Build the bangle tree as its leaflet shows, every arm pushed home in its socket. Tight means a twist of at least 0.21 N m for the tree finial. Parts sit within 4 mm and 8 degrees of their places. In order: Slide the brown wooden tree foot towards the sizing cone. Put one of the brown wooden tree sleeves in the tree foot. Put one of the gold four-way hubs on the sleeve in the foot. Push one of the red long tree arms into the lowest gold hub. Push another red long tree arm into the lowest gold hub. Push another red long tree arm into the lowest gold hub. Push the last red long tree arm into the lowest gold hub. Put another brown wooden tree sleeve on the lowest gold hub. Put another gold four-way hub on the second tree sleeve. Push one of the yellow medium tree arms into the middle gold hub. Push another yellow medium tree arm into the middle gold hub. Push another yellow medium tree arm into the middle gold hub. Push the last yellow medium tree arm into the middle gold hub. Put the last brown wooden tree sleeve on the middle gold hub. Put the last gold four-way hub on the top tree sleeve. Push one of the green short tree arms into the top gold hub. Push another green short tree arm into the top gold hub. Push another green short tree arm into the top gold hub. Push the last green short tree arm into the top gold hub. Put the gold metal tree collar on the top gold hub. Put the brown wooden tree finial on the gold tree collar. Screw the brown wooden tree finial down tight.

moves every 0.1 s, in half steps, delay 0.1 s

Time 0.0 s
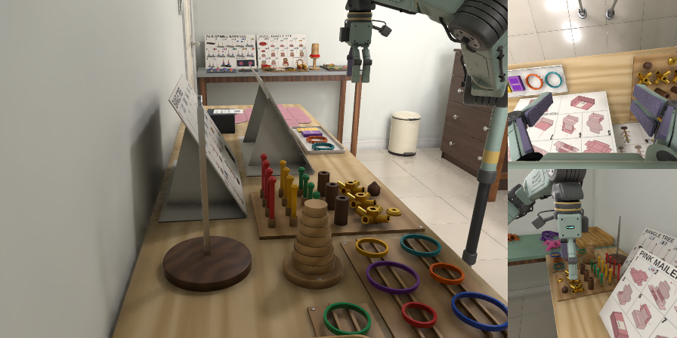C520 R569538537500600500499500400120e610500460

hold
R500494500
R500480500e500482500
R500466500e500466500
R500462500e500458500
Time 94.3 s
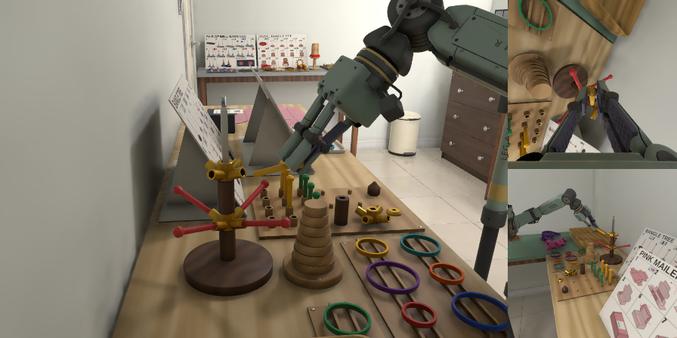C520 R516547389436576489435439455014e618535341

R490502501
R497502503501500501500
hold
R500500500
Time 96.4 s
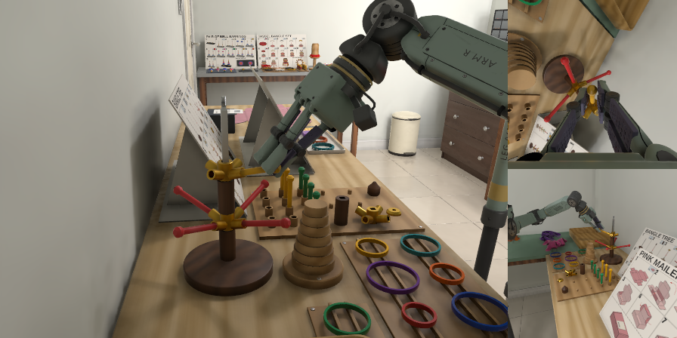C520 R508549393435575490438440449019e610536343

hold
hold
hold
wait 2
R511486500
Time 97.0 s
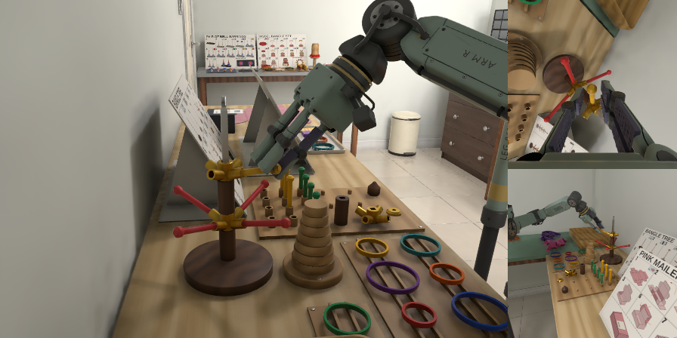C520 R508549393435575490439440449029e611536343

R522476507
R530478532502506493500
R524494562505514485500
R513516583507520478500
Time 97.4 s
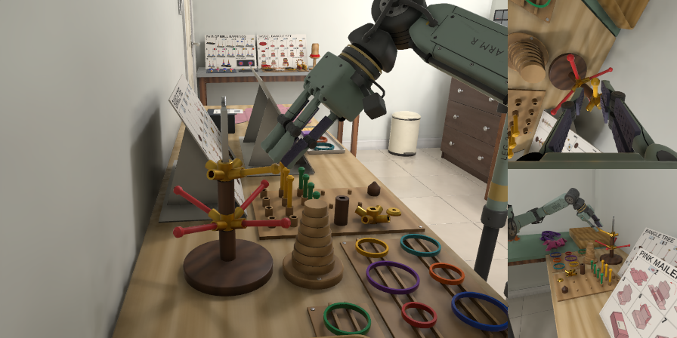C520 R512546395436576491437441450029e611534343

R503534592508522473500
R502542593507522472500
R500542592507524472500
R505540591508524473500
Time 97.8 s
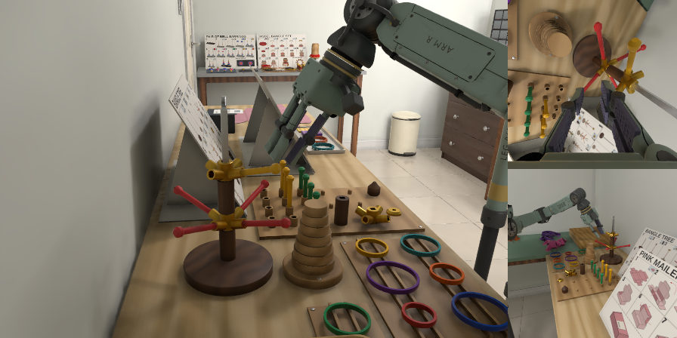C520 R514552416452587505419457459029e600532348

R506536587510524472500
R509534581508524473500
R512532581508524473500
R515532578508524473500
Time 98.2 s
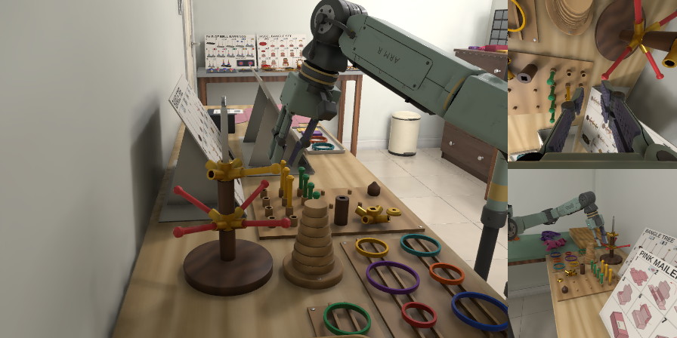C520 R515560433471594516407476472029e587534356

R517530574507524472500
R516530567507522475500
R513530559507518478500
R508528539505510487500
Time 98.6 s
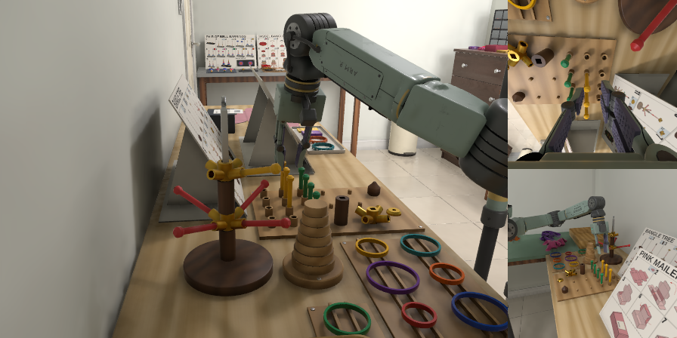C520 R518566448492597524401495487029e577536365

R505522520503504494500
R503512506
hold
R500502500500500500500
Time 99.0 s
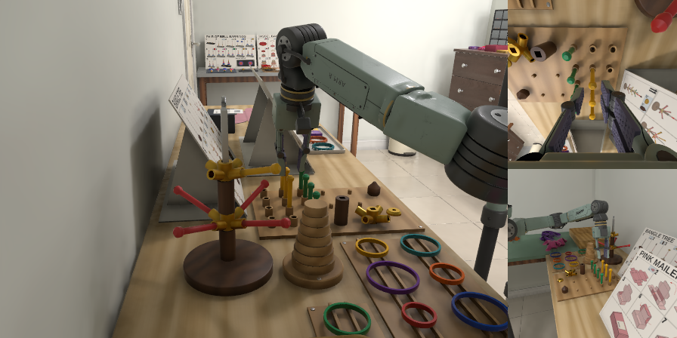C520 R519570452497597526400500490029e574538368

hold
R499502501
R498516504
R500530508
R498536510
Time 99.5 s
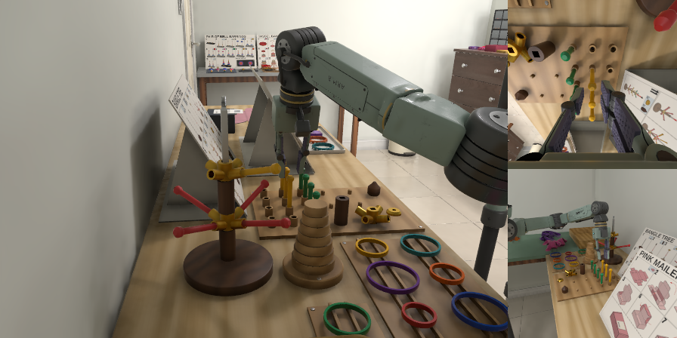C520 R519572453498597526400500490029e574539369

R500530508
R500518506
hold
R500500500
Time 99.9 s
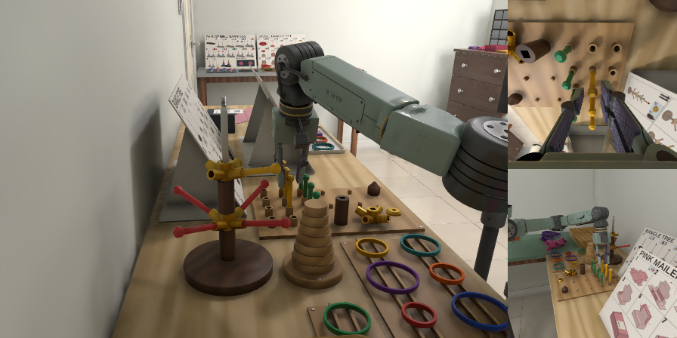C520 R519577454498597526400500490029e574542369

R499500499500500500472
hold
R500500500
hold
hold
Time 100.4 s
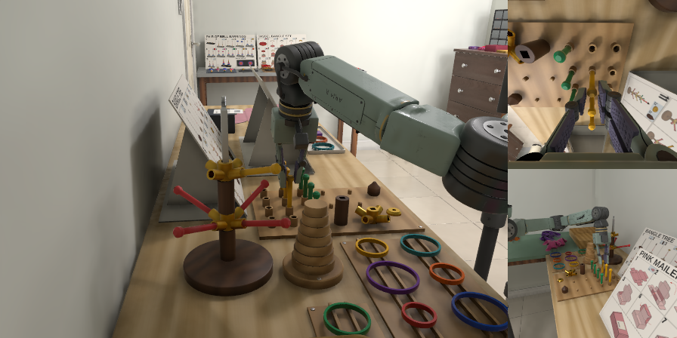C520 R519577454498597526400500490020e574542369

hold
hold
hold
R500480500e499496501
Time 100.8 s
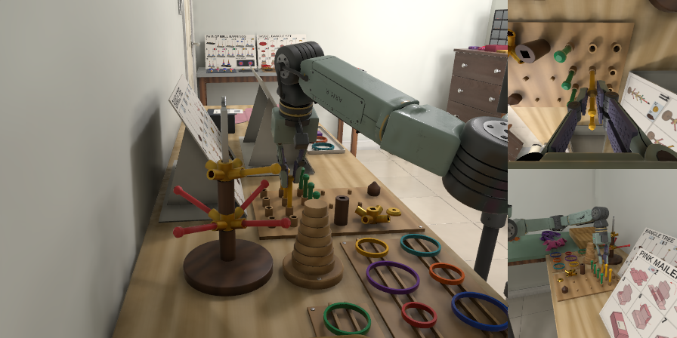C520 R519577454498597526400500490014e574542369

R500460500499500501500e494486505
R499440499494502503500e488462511
R499436496487506504500
R496440493478508509500
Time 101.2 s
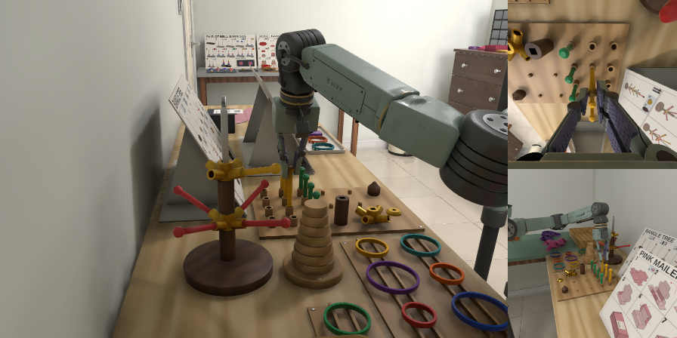C520 R519570454497597525400499491014e573539370

R496456490470510511500e489422518
R495468488465512513500e491422522
R495472488465512513500
R493474487467512514500
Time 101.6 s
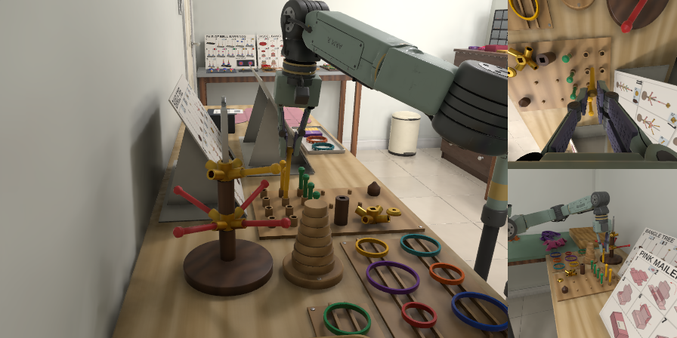C520 R518560452491599506400491499014e570523374

R493474487467510514500
R495476486465510516500
R494478484464512514500
R491480481465512513500
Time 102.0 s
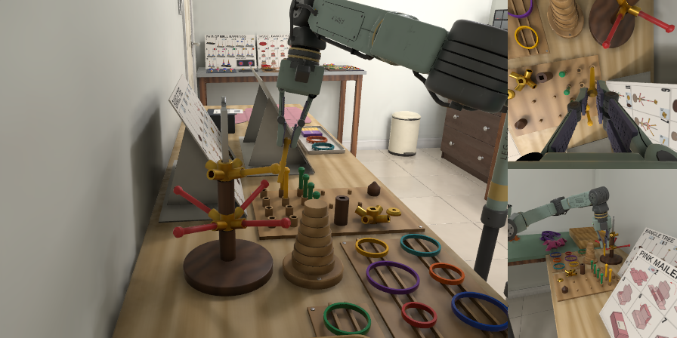C520 R517555449480597484402482510014e569512380

R490480480465512513500
R490482480467512514500
R490484477467510514500
R487486474467510514500
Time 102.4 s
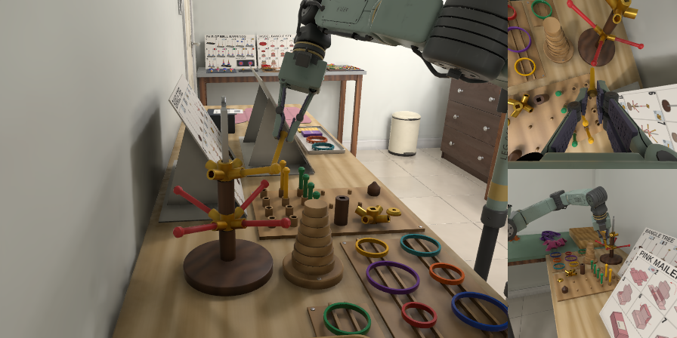C520 R515551445469588463406476523014e569504384

R484488471465512513500
R483490470465512513500
R483492467467512514500
R483494467470510514500
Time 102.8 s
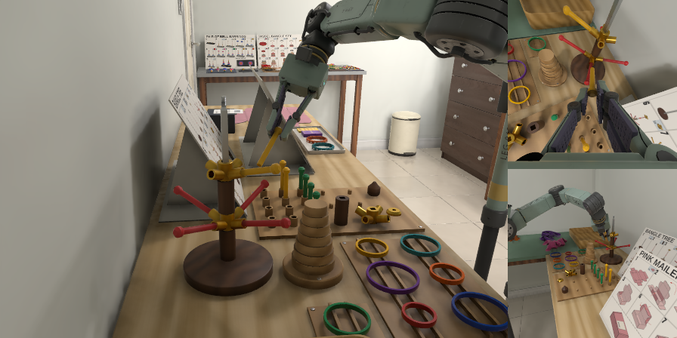C520 R512549439458573447410475537014e570498388

R482496468473510512500
R483500472480506508500
R487502480490504504500
R493504487
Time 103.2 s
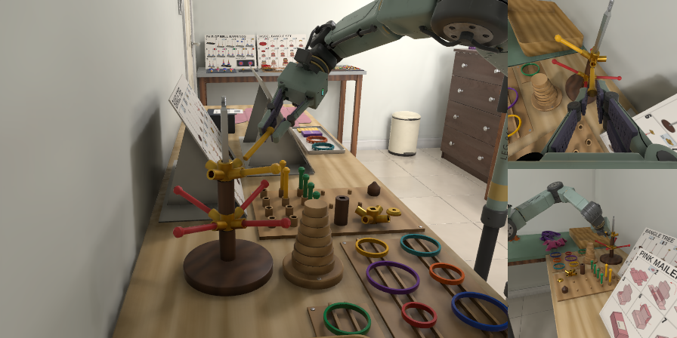C520 R508548433448558437415476547014e571494389

hold
R500500500
hold
hold
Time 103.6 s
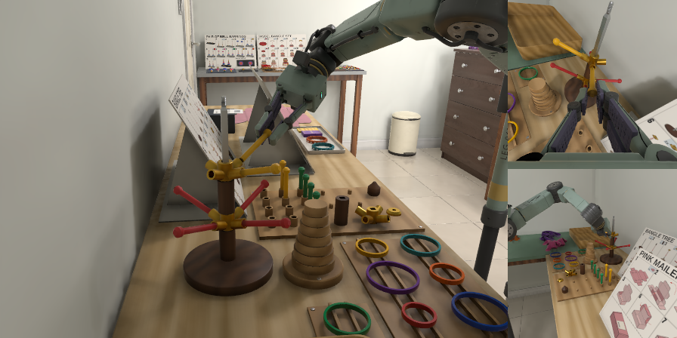C520 R507548431447557437416476548014e572494388

hold
R497502497
R495504494
R492506488
R491506487
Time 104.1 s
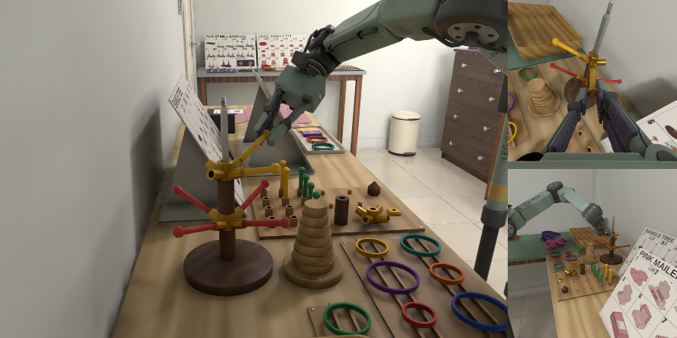C520 R507549431448557437416476548014e572494387

R488506484500498500500
R487508482
R485508481
R487508482500498500500
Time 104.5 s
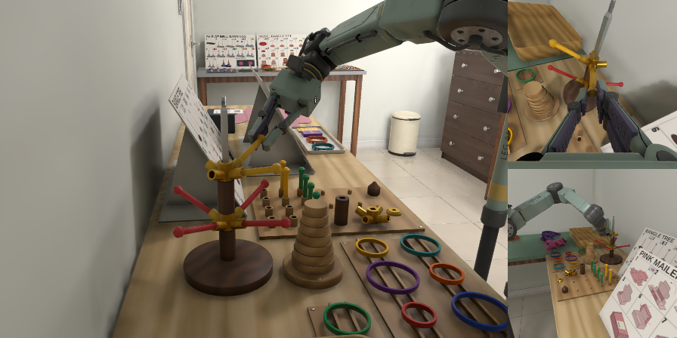C520 R504550427448557436415476547014e572495386

R492504488
hold
R497502497
hold
R497502497499500501514
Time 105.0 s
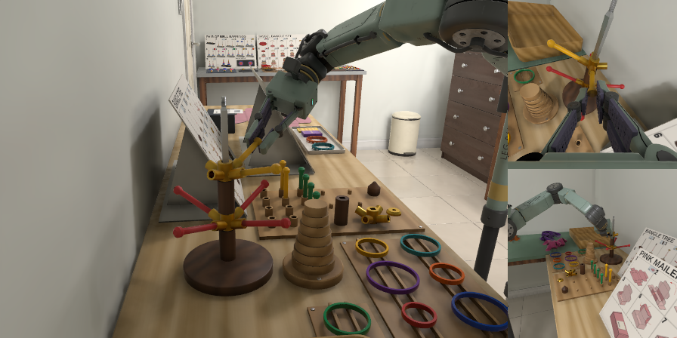C520 R503551426449557436415476546014e572496385

hold
hold
hold
hold
